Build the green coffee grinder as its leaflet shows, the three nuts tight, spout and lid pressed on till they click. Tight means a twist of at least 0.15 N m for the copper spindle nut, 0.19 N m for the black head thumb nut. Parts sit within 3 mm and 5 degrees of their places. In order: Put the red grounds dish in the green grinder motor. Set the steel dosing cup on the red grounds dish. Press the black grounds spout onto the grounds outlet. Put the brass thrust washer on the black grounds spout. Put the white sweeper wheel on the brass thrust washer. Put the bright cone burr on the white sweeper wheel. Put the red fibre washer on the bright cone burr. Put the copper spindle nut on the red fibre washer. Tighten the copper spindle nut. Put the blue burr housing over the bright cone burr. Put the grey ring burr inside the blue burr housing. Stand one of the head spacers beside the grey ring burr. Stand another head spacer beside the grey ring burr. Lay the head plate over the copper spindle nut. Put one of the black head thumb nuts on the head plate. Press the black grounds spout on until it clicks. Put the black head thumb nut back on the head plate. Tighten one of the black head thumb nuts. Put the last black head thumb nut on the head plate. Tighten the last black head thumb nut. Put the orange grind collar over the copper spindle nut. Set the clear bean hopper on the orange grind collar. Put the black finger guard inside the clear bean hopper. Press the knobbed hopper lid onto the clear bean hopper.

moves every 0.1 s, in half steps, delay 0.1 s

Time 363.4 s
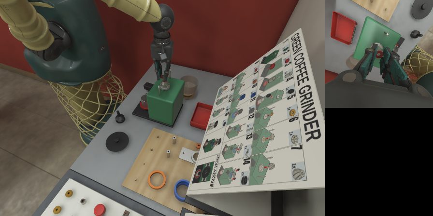C548 R496616403500600500403500523018e398497371

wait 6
R502500501
R503502505
R505504509
R505504509
R505504509
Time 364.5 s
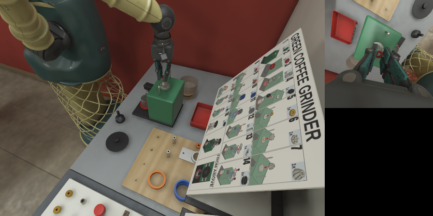C548 R496617404500600500403500523018e399497372

R505504507
R505506507498500499500
R503506505
R502508504
R502510501
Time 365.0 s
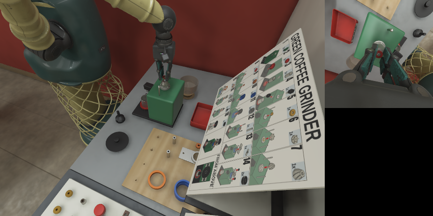C548 R498619405500600500403500523017e401496373

R500510500
R499506502e503506493
R499504502
R500506500
R500506500
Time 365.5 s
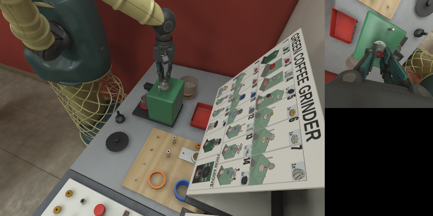C548 R498621405500600500403500523017e402497372

R500508500
R500508500
R500508500
R499506502
R499506502
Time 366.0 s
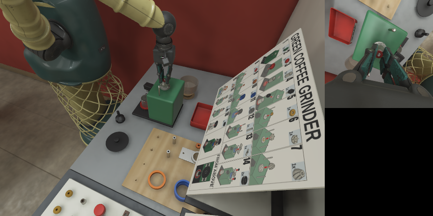C548 R498623405500600500403500523017e403498372

R502504501
R502506501
R500500500
R500500500
hold
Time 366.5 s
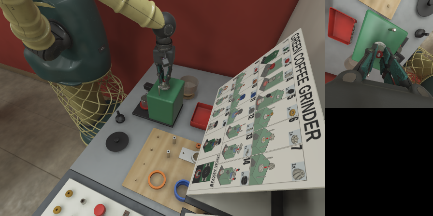C548 R498623405500600500403500523017e404498373

hold
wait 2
R502500501500500500515
R502500501500500500513
hold
hold
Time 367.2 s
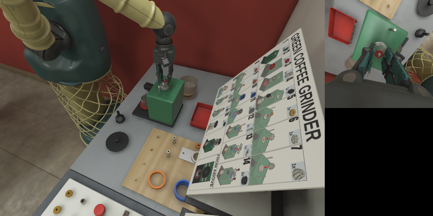C548 R498623406500600500403500523030e404498373

hold
hold
R499486502
R500470500
R508464491497498500500
R519468479496498502500
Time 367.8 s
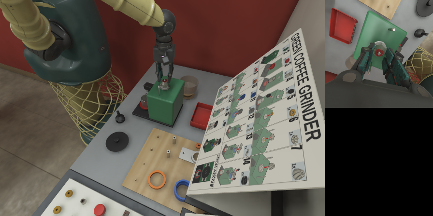C548 R498619405500600499403501523031e402496373

R541476461490496502500e516504505
R556486443483492502500e534508512
R564506433479490501500e549510522
R563526430476488501508e562514529
R558550434473488502500e569520532
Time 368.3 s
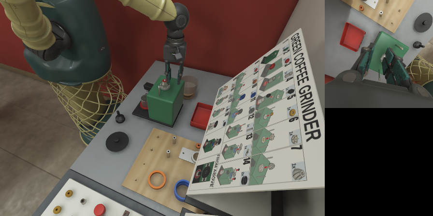C548 R511616391499599486401501516031e412499377

R552566439473488502500e573524533
R546574442474488500500e573528533
R543576443474488500500e572530535
R539578444476488501500e573536533
R538582446477488500500e570542531
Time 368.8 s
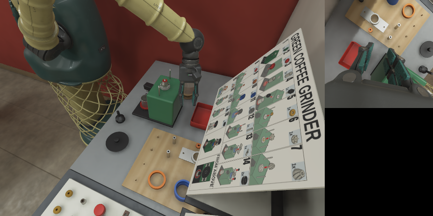C548 R524635374500593464400501505039e432508385

R535584446480490499500e568546527
R534584448483492499500e567552523
R532582451483492499500e563554520
R526580454484492500500
R521568461487492500500
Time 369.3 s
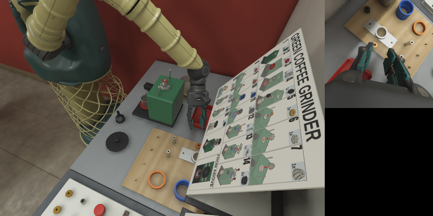C548 R533657360502586450400500496039e449522389

R515554468488494498500
R508536478
R503524487496498499500e511518499
R501512493e504510495
Re501502498
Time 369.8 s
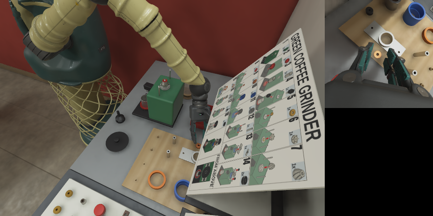C548 R536668353504583444400500493039e455530391

hold
hold
R499510494
R500520487
R501522486
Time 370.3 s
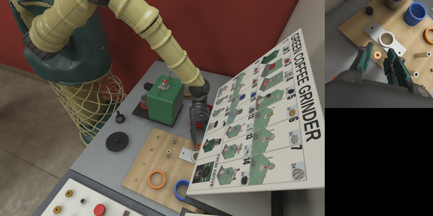C548 R536670352504583444400500493039e456531391

R502518488
R500516490
R500514490
R499508494
hold
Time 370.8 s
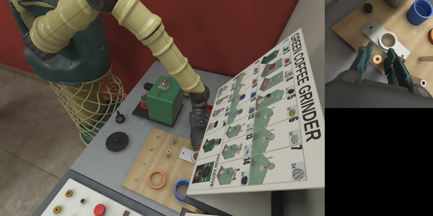C548 R536675349504583444400500493039e458534390

hold
R500498500500500500474
hold
hold
hold
